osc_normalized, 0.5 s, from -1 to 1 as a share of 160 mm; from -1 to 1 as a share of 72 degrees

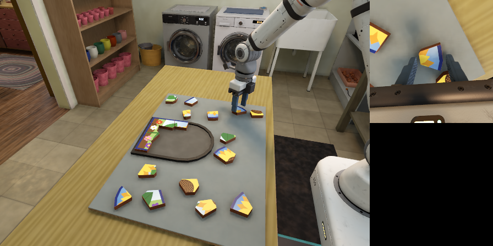R 433 -296 43, 0 0 -100, -51 -86 0, 53. Camera 423 511 539, 23 -77 -60, -96 -28 -1

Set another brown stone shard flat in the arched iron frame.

[0.003, -0.003, -0.071, 0.007, 0.005, 0.000, 0.04]
